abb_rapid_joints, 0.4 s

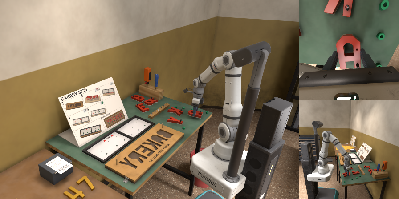R joints 20 9 129 0 42 -47, 411 -126 860, 0 0 -100, 46 -89 0, 57. Torso joints 373. Base. Camera -559 1229 1762, 65 -61 -45, -66 -75 6
MoveAbsJ [19.6,8.7,129.4,-0.3,42.1,-46.8], vmax, fine, tool0;
g_MoveTo 57.0;
Set_torso [373.2];
Set_base [0.0,0.0,0.0];

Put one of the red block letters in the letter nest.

MoveAbsJ [8.0,-1.6,133.9,-0.2,47.7,-32.6], vmax, fine, tool0;
g_MoveTo 47.0;
Set_base [0.1,0.0,0.0];
